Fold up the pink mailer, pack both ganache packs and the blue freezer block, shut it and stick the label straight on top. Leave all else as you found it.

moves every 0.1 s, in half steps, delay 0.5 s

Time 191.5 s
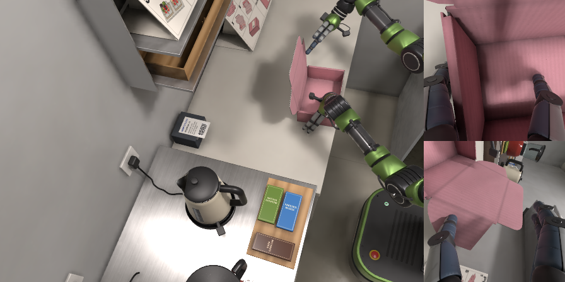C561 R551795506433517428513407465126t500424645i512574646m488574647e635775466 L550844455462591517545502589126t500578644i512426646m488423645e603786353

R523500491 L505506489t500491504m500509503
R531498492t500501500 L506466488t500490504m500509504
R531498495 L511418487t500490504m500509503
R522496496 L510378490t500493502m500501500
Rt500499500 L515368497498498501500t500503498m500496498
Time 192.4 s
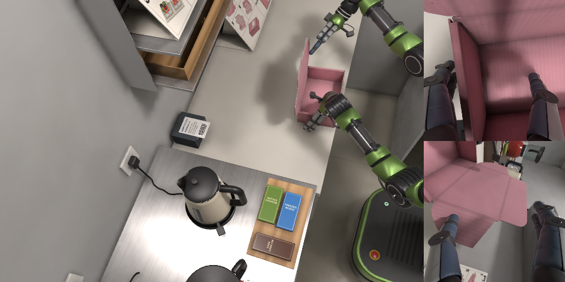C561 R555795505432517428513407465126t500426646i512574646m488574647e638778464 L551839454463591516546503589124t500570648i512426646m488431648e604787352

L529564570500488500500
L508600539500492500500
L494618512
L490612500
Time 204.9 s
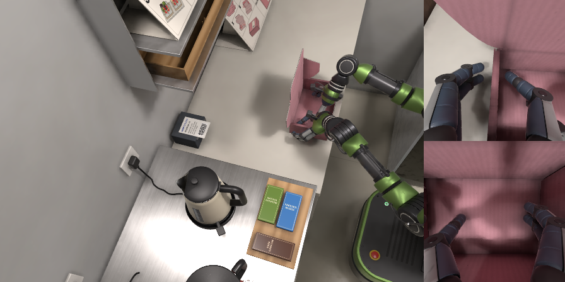C561 R552842464461591513523496597101t500440645i512558646m488559646e648797425 L532836435430569520532505595036t500527645i512474647m488474647e611795335

Rm500497502
Rt500502501
L497504502t500495500i500505500m500505500
L497508502501500502500
Rt500502500 L497512502501500504500i500505500m500505500
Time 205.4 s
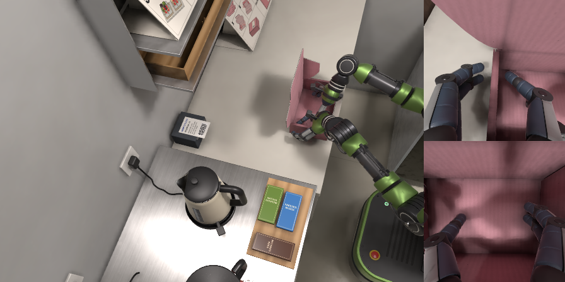C561 R552842464461591513523496597101t500440646i512558646m488559646e648797426 L532836435430569520532505595036t500527645i512474647m488474647e610795335

L498514501503500508500t500495500i500505500m500505500
L498516501501500509500t500495500i500505500m500505500
L498518501503500508500i500505500m500505500
L498518501502500506500t500495500i500505500m500505500
Rt500502501m500496502 L498518501502500506500t500495500i500505500m500505500
L498516501i500505500m500505500
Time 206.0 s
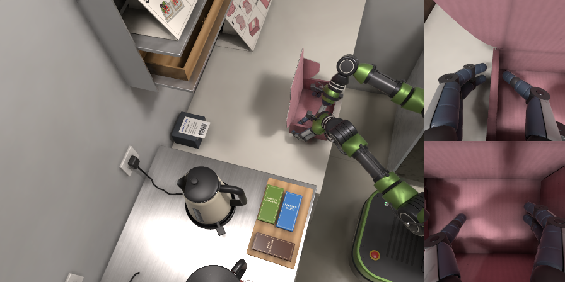C561 R552842464461591513523496597101t500440646i512558646m488559646e648797425 L531837436429568520532505595027t500523645i512479647m488479647e610795335

L498518501t500495500i500505500m500505500
L497520500t500495500i500505500m500505500
Li500501500m500506500
Rm500495501 Lt500499499i500502499m500502499
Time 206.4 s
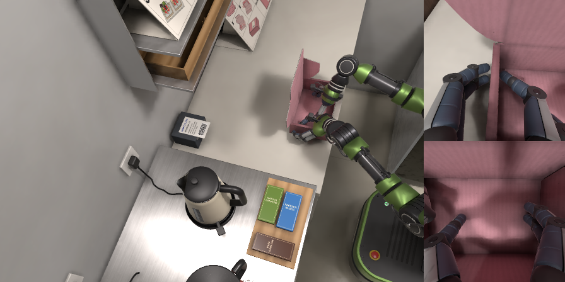C561 R552842464461591513523496597101t500441645i512558646m488559647e648797425 L531839436426564522532505595014t500516645i512485647m488485647e611795334

Lt500496498i500505498m500504498
Lt500493496i500508496m500507496
Li500508497
Lt500492497m500508497
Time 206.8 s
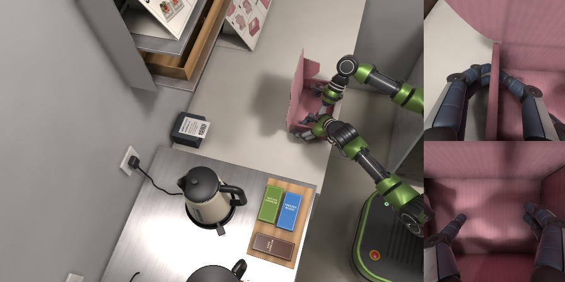C561 R552842464461591514523496597101t500441645i512558646m488559647e648797425 L532840436427564522532504595007t500512646i512488647m488489647e611795334

Rm500494501 Lt500493497
Rt500502502m500494502 L499520498500500507500
L499524498501500509500
L499528498503500510500
Rm500494502 L499534498501500512500
L499536498502500513500
Rt500502500i500497501m500496501 L499538498
Rt500505500i500494501m500494501 L500538497502502513500
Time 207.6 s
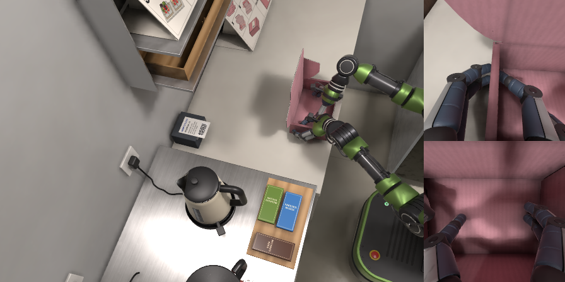C561 R552842464461591513523496597101t500441645i512558646m488559646e648797426 L532840436427564522532505595005t500511645i512489647m488489647e611795334

Rt500510501i500491501m500491501
Ri500494501
Rt500507501i500499500m500492501
R501532502t500505501i500502500m500493501
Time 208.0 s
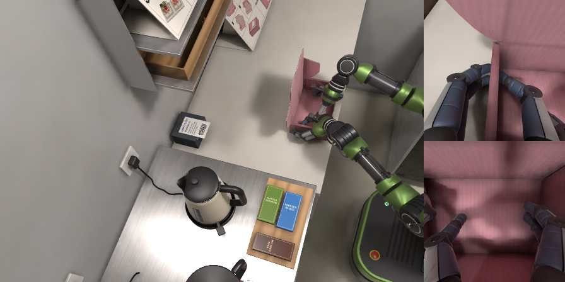C561 R552842464461591513523496597101t500441646i512558646m488559647e648797426 L532840436426563522532504595005t500511644i512488647m488489647e611795335

Rt500503500i500504499m500494501
Rt500502501m500495502
Ri500503500
Rt500501501i500503500m500496502 Lt500497499i500504499m500504499
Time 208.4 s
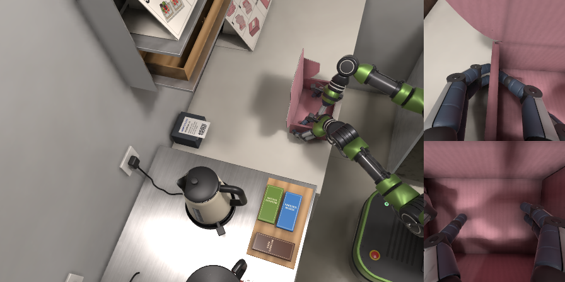C561 R552842464461591513523496597097t500442645i512551648m488560646e648797426 L532840436426564522532504595005t500511644i512488647m488489647e611795335

Lt500501500i500501500m500501500
Rm500497501 Lt500502500i500499500m500499500
Rt500501501 Lt500503500i500498500m500498500
L498538497502500516500t500504500i500497499m500497499
Rt500500501i500501500 Lt500507500i500493499m500492499
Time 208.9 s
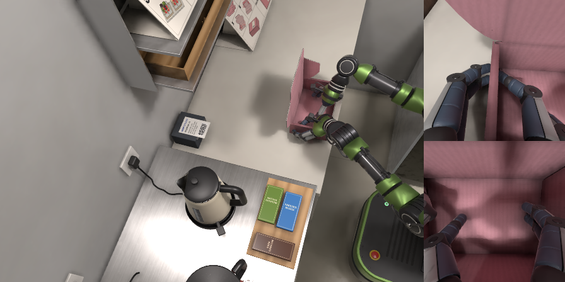C561 R552842464461591513523496597099t500442645i512555647m488560646e648797426 L532840436426564522532504595005t500511644i512488647m488489647e611795335

L498536494502498516500t500507501m500492499
Lm500495500
Li500499500
Lm500501500
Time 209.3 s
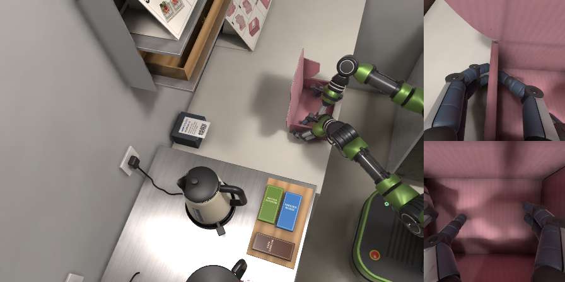C561 R552842464461591513523496597100t500441645i512556647m488560646e648797426 L532840436427564523533504594011t500514644i512485647m488486647e611795335

Lt500501500m500501500
hold
hold
hold
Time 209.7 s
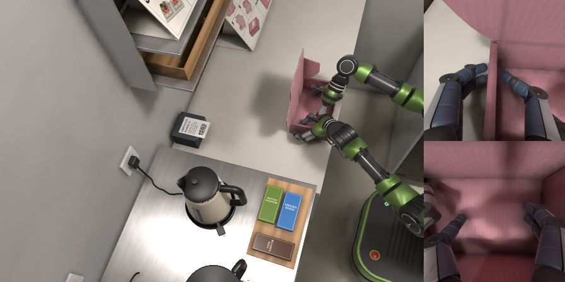C561 R552842464461591513523496597100t500441645i512557647m488560646e648797426 L532840437427564524534503594024t500521645i512480646m488480647e611795334

L497516492499496513500t500509500i500491500m500492500
L497494492499496508500t500517500i500483500m500483500
L496464495502496506500t500524500i500476500m500476500
L500430497504498502500t500527500i500473500m500472500
L508404497507498500500t500528500i500471500m500471500
L514394492507502502500t500527500i500476500m500471499
L522404476496514518500t500522499i500477499m500477499
L528420457483528535500t500515499i500485499
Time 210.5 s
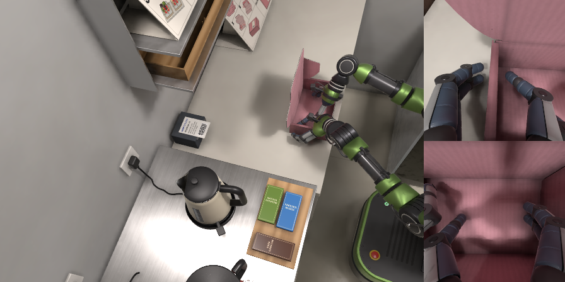C561 R552842464461591513523496597101t500440645i512557647m488559646e648797426 L532838436427565522532505594052t500535646i512466647m488467647e612796334

L526440441468544555500
L522454432458556568500i500497500
L513462426452560577500
L503466423451562578500
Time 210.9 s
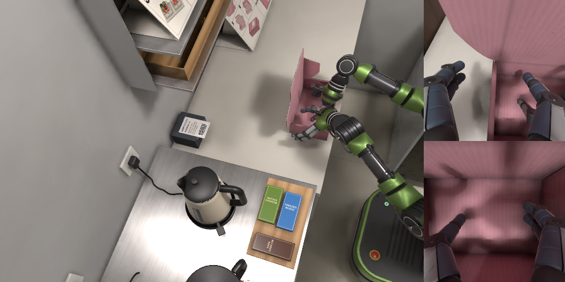C561 R552842464461591513523496597101t500440645i512557647m488559646e648797426 L534820434426562525534503594117t500568646i512435647m488432647e614797331

L482468421449560579500
L463470423447560581500
L444472430447558581500
L432474443446560579500
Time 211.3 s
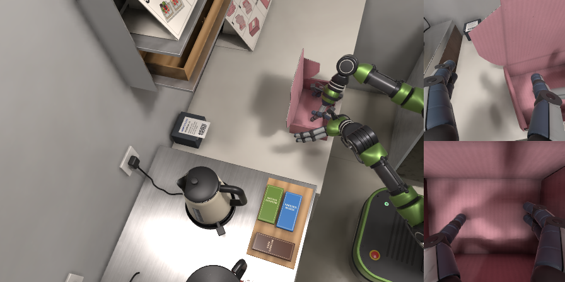C561 R552842464461591513523496597101t500441645i512557647m488559646e648797426 L539810422416539539553540575126t500576645i512426646m488426646e621800317

L429474480449564577500
L433476520453572571500
L443478554457578566500
L451480568457582563500
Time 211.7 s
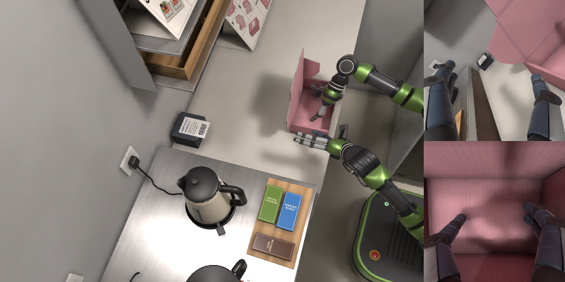C561 R552842464461591513523496597100t500441645i512557647m488559646e648797426 L534803409422513562543583536126t500576645i512426646m488426646e628800308

L457482573460586561500
L462484570464584556500
L474490549476558538500
hold
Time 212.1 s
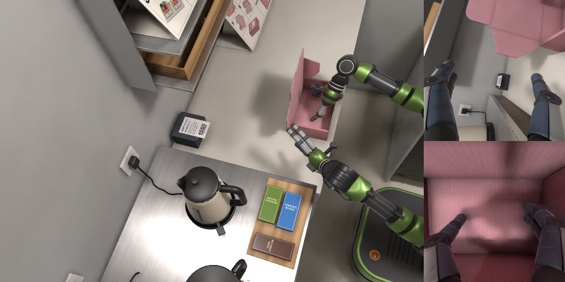C561 R552842464461591513523496597100t500441645i512557647m488559646e648797426 L524799408446505584512599502126t500576645i512426647m488426646e622800313

L498502507495508504500
hold
hold
L503502525
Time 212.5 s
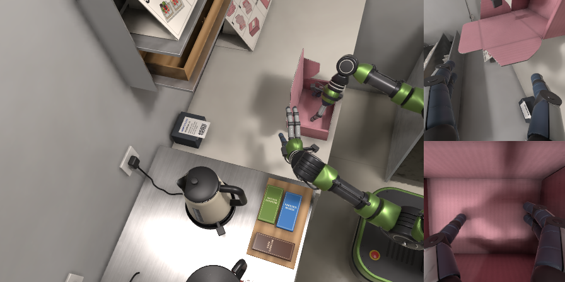C561 R552842464461591513523496597100t500441645i512557647m488559646e648797426 L518795421491514599471594484126t500576645i512426647m488426646e601795325

L507502547
L509502563
L515502558
L536502526
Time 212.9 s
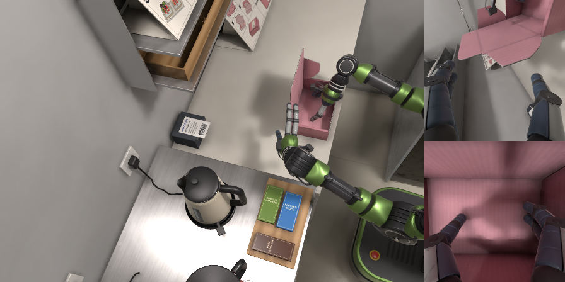C561 R552842464461591513523496597100t500441645i512557647m488559646e648797426 L517795422498517598466593483126t500576645i512426647m488426646e595793328

L560500491500498500500
L572500480
L569500489500498500500
L559500509500498500500
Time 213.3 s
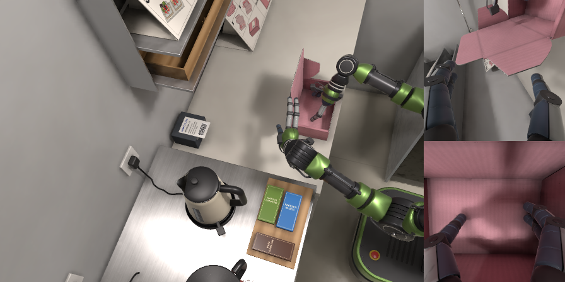C561 R552842464461591513523496597100t500441645i512557647m488559646e648797426 L518795430498517598466593483126t500576645i512426647m488426646e594792331

L551500519500498500500t500498501
L544500530500496500500
L542502537
L535502541504498499500t500496502
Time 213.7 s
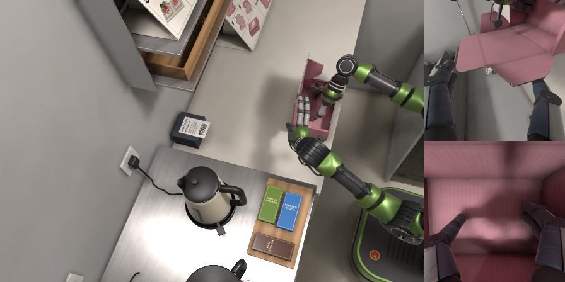C561 R552842464461591513523496597100t500441645i512557647m488559646e648797426 L529795430496517598466592482126t500576645i512426647m488426646e600794329

L529502546507500502500t500495502
L520502547510502503500
L509504550511502505500t500495502
L497504550512502506500t500495502
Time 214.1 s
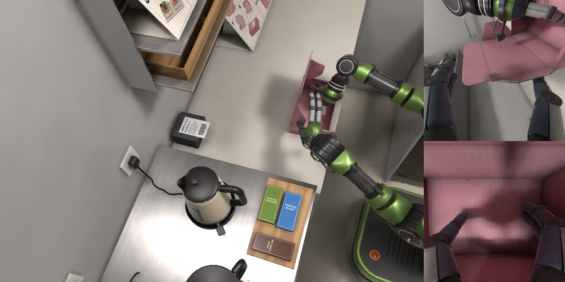C561 R552842464461591513523496597100t500441645i512557647m488559646e648797426 L538795432494518598466592481126t500578644i512426647m488426646e607796327

L484504549512500506500
L470506544512500506500
L464506539509500506500t500498501
L470504527
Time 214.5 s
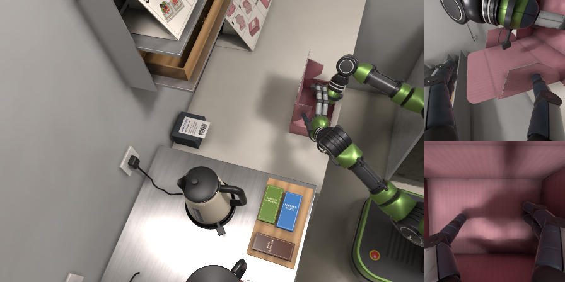C561 R552842464461591513523496597100t500441645i512557647m488559646e648797426 L543795440494514599464592484126t500576645i512426647m488426646e609796328

hold
Lt500501500
hold
hold
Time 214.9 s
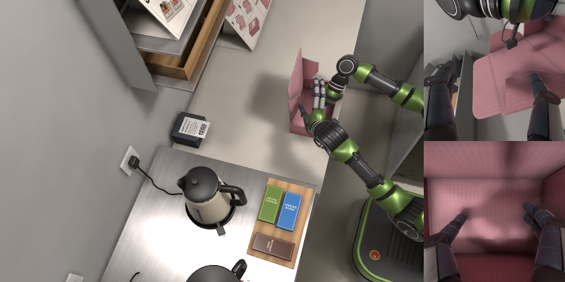C561 R552842464461591513523496597100t500441645i512557647m488559646e648797426 L539795449494507600460591491126t500573646i512426647m488426646e606795332

Lt500502499
hold
L500502497
L517502480496500498500t500503498
L535500460491500494500
L530498443486500491500
L513498436485500489500
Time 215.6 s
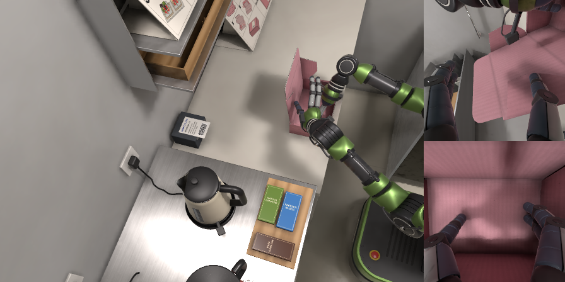C561 R552842464461591513523496597100t500441645i512557647m488559646e648797426 L538795450494506600460591492126t500573647i512426647m488426646e604794334

L487498438489500491500t500501500
L472500444491502494500t500500501
L473500463495502496500t500499501
hold
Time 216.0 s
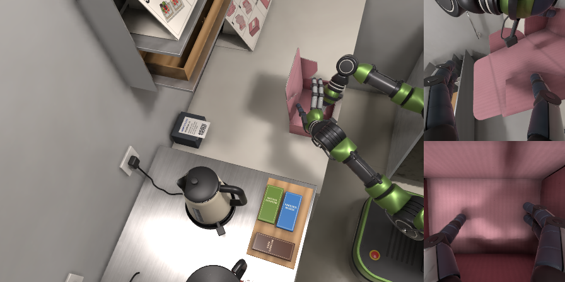C561 R552842464461591513523496597100t500441645i512557647m488559646e648797426 L542795445494509599462592489126t500575645i512426647m488426646e608796330

hold
hold
hold
hold
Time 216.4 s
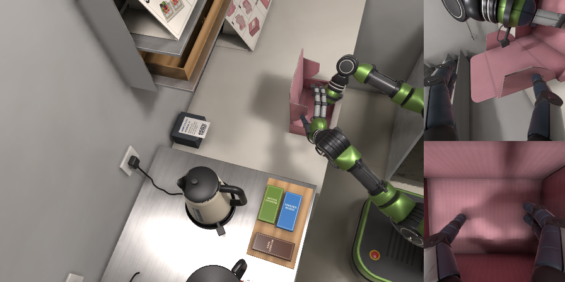C561 R552842464461591513523496597100t500441645i512557647m488559646e648797426 L541795435494516599466592483126t500577645i512426647m488426646e608797327

R508480497t500505501i500495500m500494502 L505486456498500504500t500492500i500508500m500508500
R515428497504500499500t500512501i500489500m500488502 L511472410493500510500t500488500i500512500m500512500
R522378496510494507500t500520500i500483500m500482501 L502468374482498523500i500512500m500512500
R533352498519488519500t500523499i500482500m500481500 L493472364473496537500t500490499i500511499m500511499
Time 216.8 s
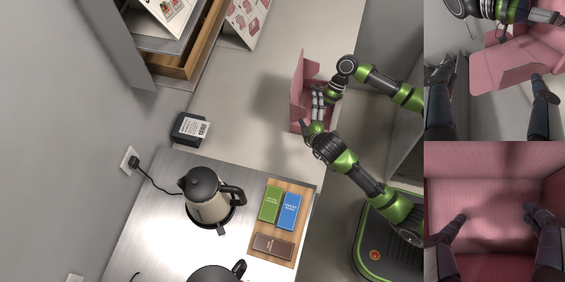C561 R552842464461591513523496597100t500441645i512557647m488559646e648797426 L539795433495517598466592482126t500575646i512426647m488426646e608796327

R554362513532478531500t500499499i500500499m500500499 L474482363463496542500t500489500i500511500m500511500
R572378534545472541500t500498499i500500499m500499499 L461492365458494541500t500489500i500511500m500512500
R589402554552470541500t500493500i500504500m500503500 L452496369454492536500t500488500i500512500m500511500
R586424556546476533500i500501500 L456498389458492528500t500491500i500505500m500505500
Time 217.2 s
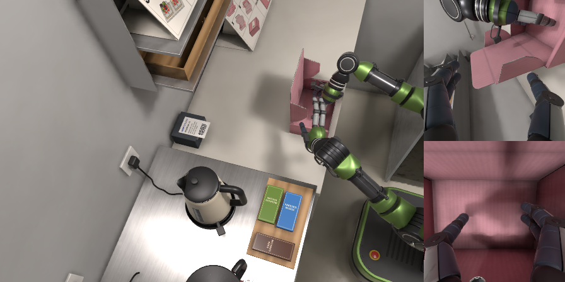C561 R553833464461591514522495597081t500451646i512548647m488549647e649797425 L539792421493521597461589478111t500565646i512437647m488437647e612798321

R557456538530486520500 L473500428472494516500t500496500i500505500m500505500
Li500501500m500502500
R507496502 Lt500496500i500505500m500505500
Lt500500499i500501500m500501500
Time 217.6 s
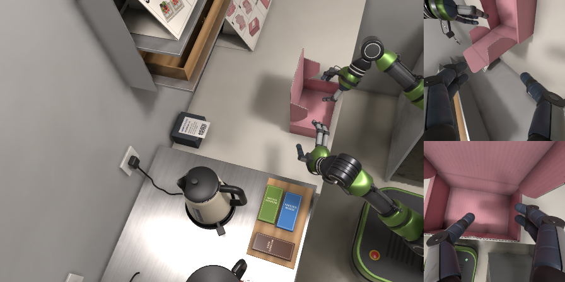C561 R562812468443578525513479597071t500456645i512543646m488544647e656799422 L534790400485538591444573460089t500554646i512448647m488449647e615799317

R502498499 L502498499t500496500i500503500m500503500
R507496502501500502500 L501498494498500501500t500500499i500499500m500499500
R515490507505498504500 L499496486495500504500t500500501
R540476525519494509500 L487496458485496506500t500501500i500499500
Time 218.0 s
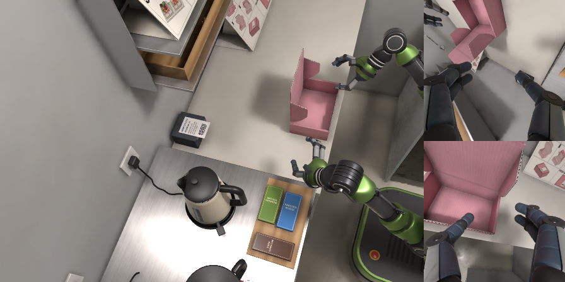C561 R571804474432566531508464593072t500455646i512544647m488544647e663800417 L529790388478550584439560448077t500548646i512453647m488454647e615799316

R571454547535490514500 L471494420469492512500
R594438565547486517500 L457494387458490513500
R605430572555486517500 L452494374451488511500
R606428574558484515500 L450496371449486508500
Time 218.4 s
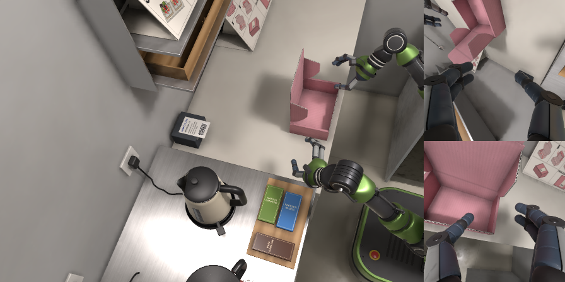C561 R572804474431565532508463593072t500455646i512544647m488544647e664800416 L529790387477551583439559447073t500546645i512455647m488456647e615799316

R606428574559486509500 L448498372450486502500
R589440564551488505500 L448498372449484495500
R566456546537492500500 L448496372450484489500
R537474527522496499500 L449496372450482482500
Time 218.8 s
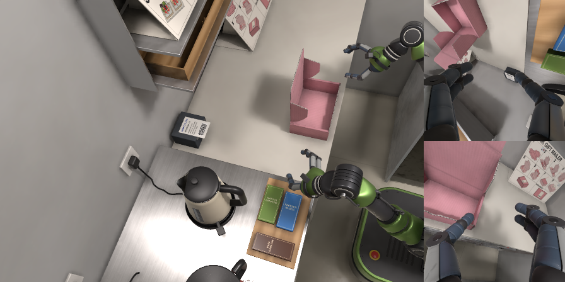C561 R586794485423549540506442581072t500455646i512544647m488544647e668800412 L522789370469565569438541433075t500546645i512455647m488455646e612799316

R518488511512498499500 L447496373451480477500
L448500377455480469500
R502498499 L451506385457482462500
L462520411468486466500
